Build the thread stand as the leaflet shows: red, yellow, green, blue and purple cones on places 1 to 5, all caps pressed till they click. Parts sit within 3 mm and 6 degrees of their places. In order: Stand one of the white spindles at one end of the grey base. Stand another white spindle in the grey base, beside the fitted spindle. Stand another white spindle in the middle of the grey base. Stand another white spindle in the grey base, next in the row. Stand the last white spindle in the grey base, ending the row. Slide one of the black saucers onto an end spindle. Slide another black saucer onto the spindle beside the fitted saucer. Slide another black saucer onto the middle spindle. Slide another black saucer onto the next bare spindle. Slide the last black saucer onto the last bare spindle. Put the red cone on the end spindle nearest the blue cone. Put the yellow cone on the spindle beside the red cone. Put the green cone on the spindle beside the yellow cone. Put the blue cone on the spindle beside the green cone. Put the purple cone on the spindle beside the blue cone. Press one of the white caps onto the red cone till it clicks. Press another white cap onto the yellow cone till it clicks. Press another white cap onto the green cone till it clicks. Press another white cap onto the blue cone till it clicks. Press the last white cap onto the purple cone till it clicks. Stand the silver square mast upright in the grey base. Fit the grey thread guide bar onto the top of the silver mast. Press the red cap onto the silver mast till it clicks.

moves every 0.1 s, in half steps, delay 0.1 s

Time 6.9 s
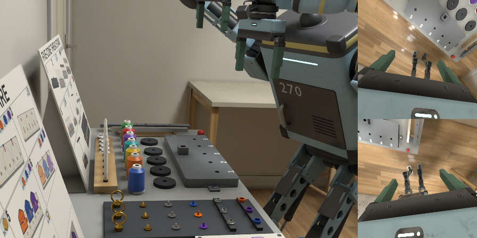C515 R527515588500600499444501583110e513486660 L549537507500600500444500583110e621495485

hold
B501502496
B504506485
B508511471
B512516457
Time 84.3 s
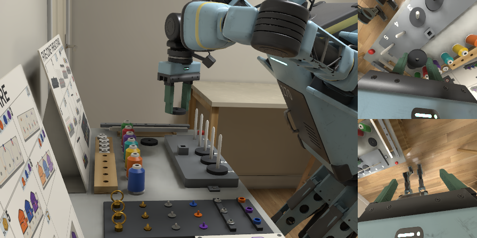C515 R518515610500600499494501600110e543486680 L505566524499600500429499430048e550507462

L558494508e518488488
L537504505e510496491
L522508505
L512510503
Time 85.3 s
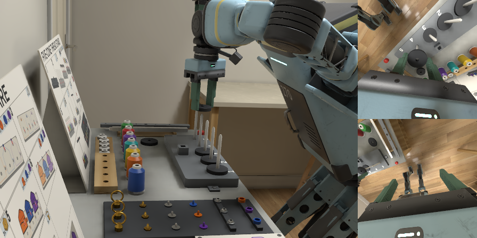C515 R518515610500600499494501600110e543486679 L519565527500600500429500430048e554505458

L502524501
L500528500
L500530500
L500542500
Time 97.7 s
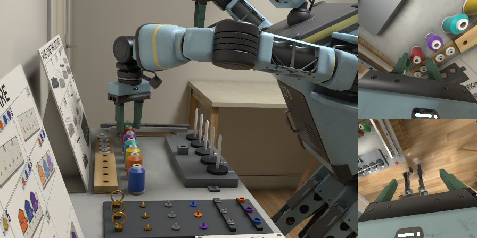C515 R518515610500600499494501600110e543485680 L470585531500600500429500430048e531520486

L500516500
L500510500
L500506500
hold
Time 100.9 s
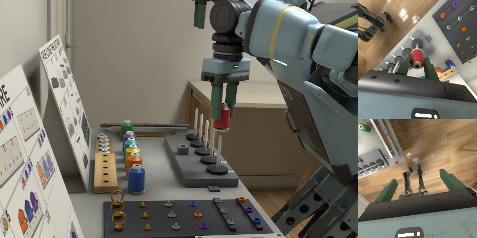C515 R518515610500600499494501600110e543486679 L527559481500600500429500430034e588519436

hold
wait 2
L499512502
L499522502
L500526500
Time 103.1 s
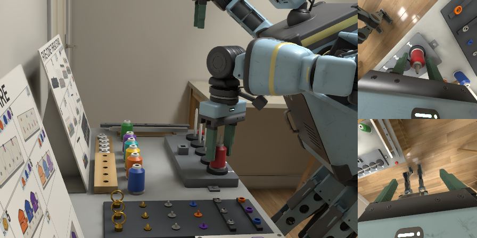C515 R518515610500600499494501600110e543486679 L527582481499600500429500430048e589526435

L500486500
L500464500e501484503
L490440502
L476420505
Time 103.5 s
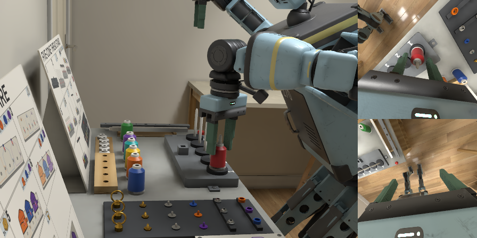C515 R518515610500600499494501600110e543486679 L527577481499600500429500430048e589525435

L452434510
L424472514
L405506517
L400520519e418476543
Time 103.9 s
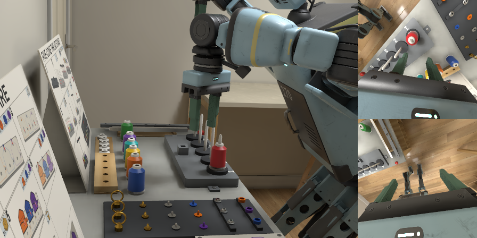C515 R518515610500600499494501600110e543486679 L514566483500600500429500430048e580518439

L402524520e420478548
L402526520
L407526518500498500500
L412526516
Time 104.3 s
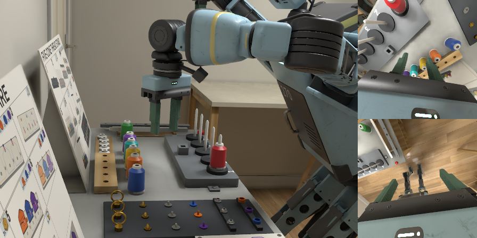C515 R518515610500600499494501600110e543486679 L493571487500600500429501430048e562514449

L429520512499500502500
L453514508
L472508505
L481506503
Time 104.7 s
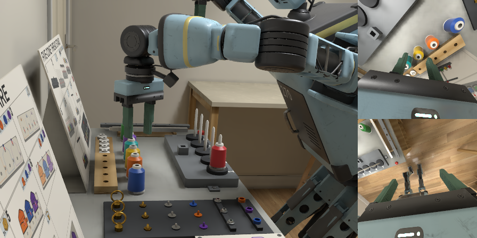C515 R518515610500600499494501600110e543486679 L479575490501600500429501429048e550516458

L488504501
hold
hold
hold
hold
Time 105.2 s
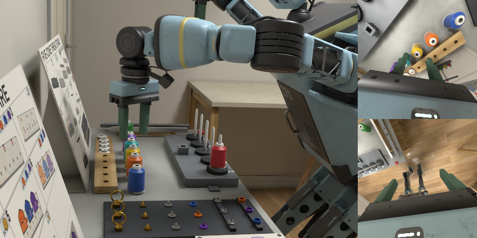C515 R518515610500600499494501600110e543486679 L477575490500600500429500429048e548516460

hold
L500518500
L502538501
L502550501
L500548500
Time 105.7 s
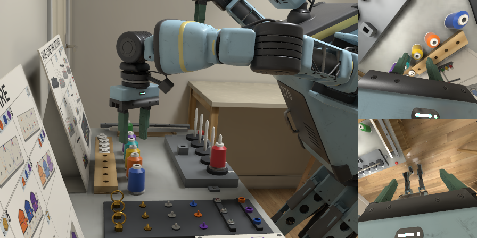C515 R518515610500600499494501600110e543486679 L478579490500600500429500429048e548518460

L500538500
L500526500
L500516500
L500512500
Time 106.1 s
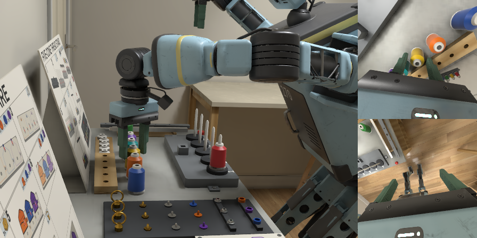C515 R518515610500600499494501600110e543486679 L477588490500600500429500429048e547522460

hold
hold
L500500500500500500475
hold
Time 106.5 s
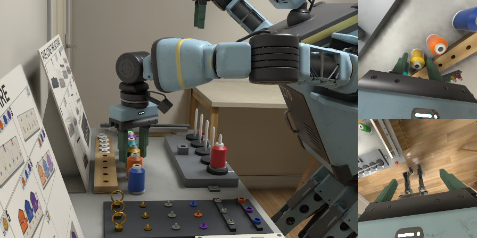C515 R518515610500600499494501600110e543486679 L477589490500600500429500429048e547523460

L500500500
hold
L500496500
Re500500500 L500474500e501482503
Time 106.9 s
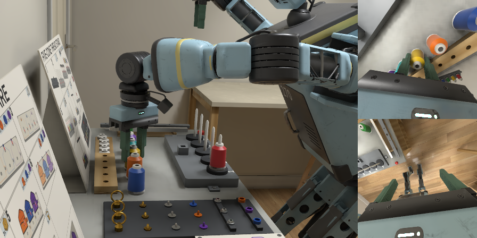C515 R518515610500600499494501600110e543486679 L477589490500600500429500429034e547523460

L500448500
L505422502
L516410503
L546420505
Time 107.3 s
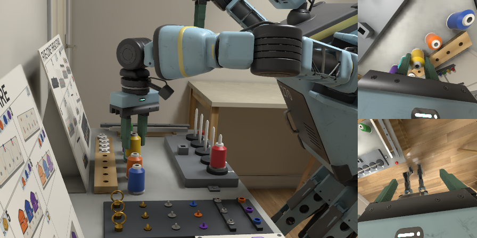C515 R518515610500600499494501600110e543486679 L478579490500600500429500429034e548517460

L576442507
L592456510e559480456
L598464510e559480460
L602468512
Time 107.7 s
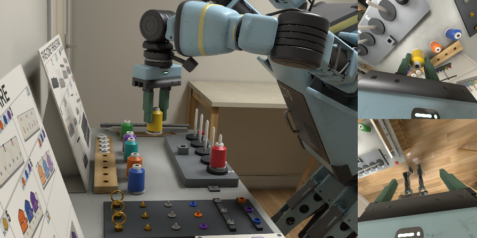C515 R518515610500600499494501600110e543486679 L492565492499600500429499429034e558512452

L600470511
L595474511
L585480511
L564492509
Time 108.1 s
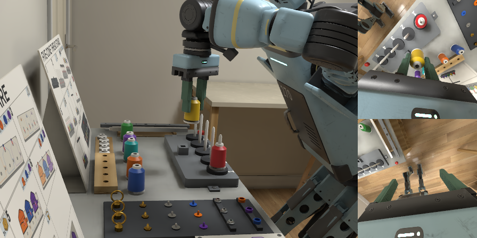C515 R518515610500600499494501600110e543486679 L514558495499600500429499429034e571511444

L541504505
L523508503
L511508500
L504506500
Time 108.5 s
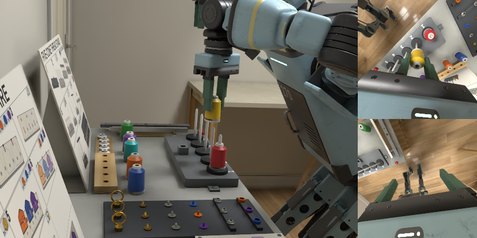C515 R518515610500600499494501600110e543486679 L524558496500600500429500429034e577513441

hold
hold
hold
hold
L502512501
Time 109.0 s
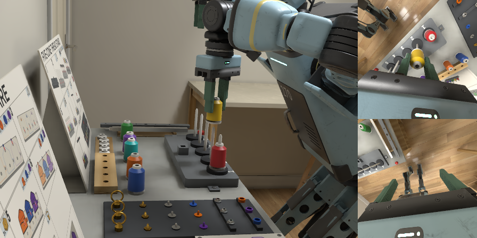C515 R518515610500600499494501600110e543486679 L524559496500600500429500429034e577513441

L502524501499500502500
L502528501e506502496
L500526500
L500536500
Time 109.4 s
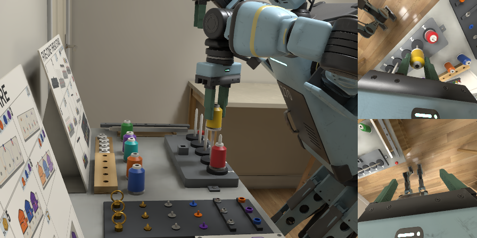C515 R518515610500600499494501600110e543486679 L525563496499600500429499429034e578514441

L500550500
L500560500
L500560500
L500548500
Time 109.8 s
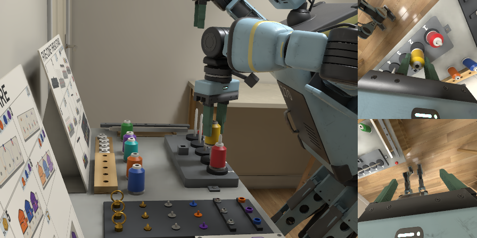C515 R518515610500600499494501600110e543486679 L525575496500600500429499429034e577517440

L500532500
L500520500
L500514500
hold
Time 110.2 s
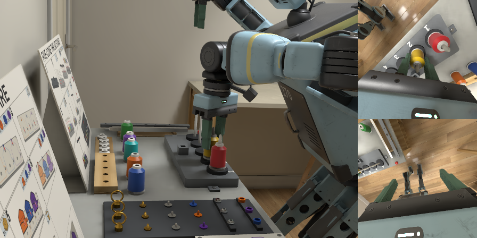C515 R518515610500600499494501600110e543486679 L525582496499600500429499429034e576520440

hold
L501502498500500500514
hold
L500502500
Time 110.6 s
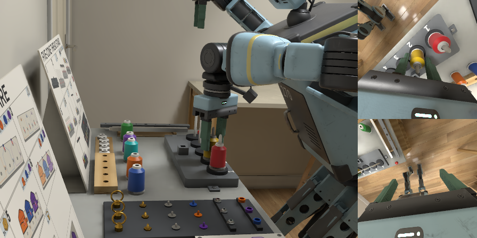C515 R518515610500600499494501600110e543486679 L525582496499600500429499429048e577521440

hold
L500496500
L500476500
L497450503e501480503
L483430514e485464513
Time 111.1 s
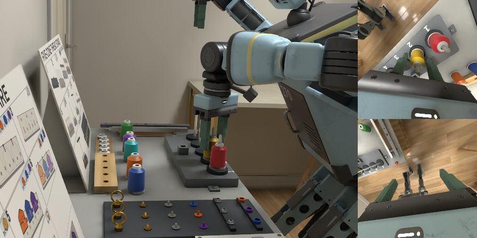C515 R518515610500600499494501600110e543486679 L525580496499600500429499429048e577520440

L467424529e465456526
L449444547e439458543
L432472560e426464555
L424496567e420474563
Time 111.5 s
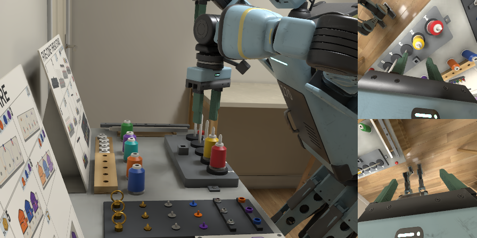C515 R518515610500600499494501600110e543486679 L518566502499600500429499429048e569512445

L424510569
L424518567
L423520566
L423522566
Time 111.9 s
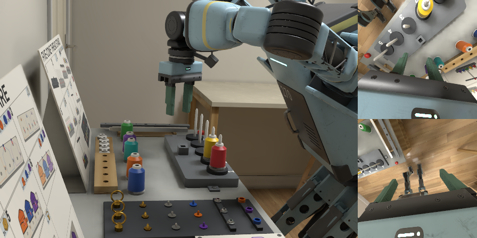C515 R518515610500600499494501600110e543486679 L501566517500600500429500429048e552508459

L423522566
L423522566e442508586
L424522567500502500500
L429520563
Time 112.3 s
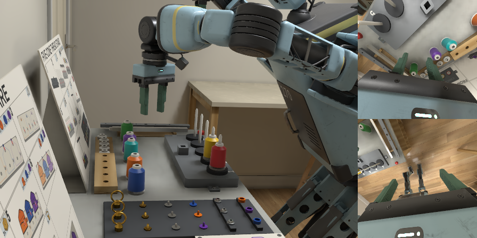C515 R518515610500600499494501600110e543486679 L484571531500600500429500429048e538510477

L437520553
L453514538
L470510524
L483504514
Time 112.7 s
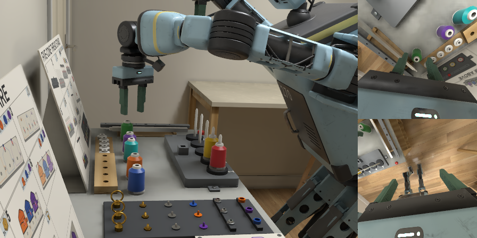C515 R518515610500600499494501600110e543486679 L471575543501600500429500430048e529514495

L490504509
L494502504
hold
hold
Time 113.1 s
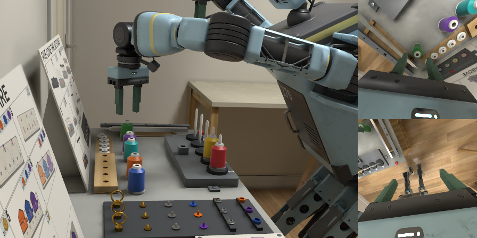C515 R518515610500600499494501600110e543486679 L468575546500600500429500430048e528516498

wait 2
L500518500
L501538498500498500500
L501550498
L500548500
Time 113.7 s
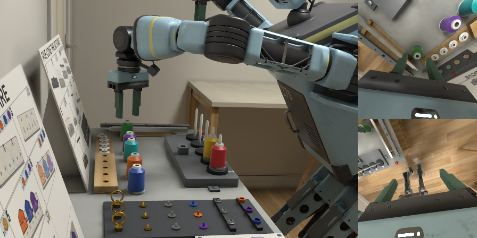C515 R518515610500600499494501600110e543486679 L468579545500600500429500429048e528518498

L500538500
L500526500
L500516500
L500510500
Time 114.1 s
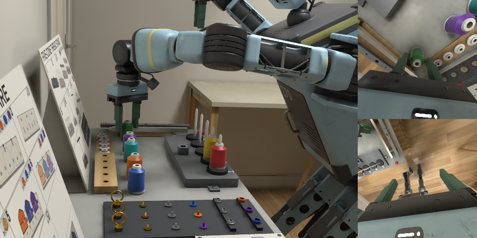C515 R518515610500600499494501600110e543486679 L468588545500600500429500429048e527522498

L500506500
hold
hold
L500500500500500500475
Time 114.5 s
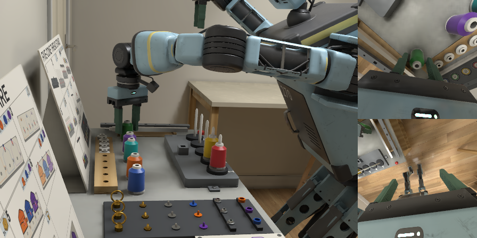C515 R518515610500600499494501600110e543486679 L468589545500600500429500429048e527523498

hold
hold
hold
L500486500
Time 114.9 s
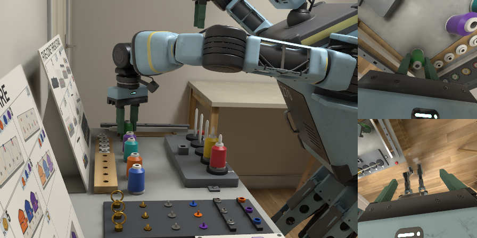C515 R518515610500600499494501600110e543486679 L468589545500600500429500429034e527523498

L500464500
L515444491
L539434476
L559436460e533450429
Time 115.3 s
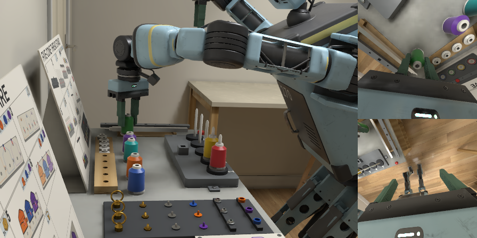C515 R518515610500600499494501600110e543486679 L469582545500600500429500429034e528519496

L574450452e542454420
L580460448
L582464447
L582464447
